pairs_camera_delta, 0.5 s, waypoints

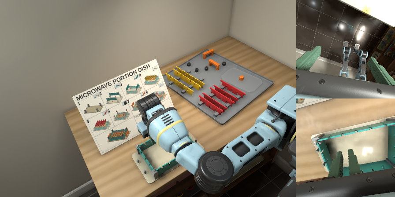R 28 171 973, 12 70 70, 85 -43 29, 13. L 503 440 406, 13 70 70, -64 -48 60, 110. Base. Camera 905, -13 -70 -70

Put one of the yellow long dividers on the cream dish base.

R: position x=+103 y=-114 z=+97 rotation rx=-0.3 ry=-1.6 rz=-2.1 | L: position x=+0 y=+0 z=+0 | base forward=+0 left=+0 turn_left=+0.0
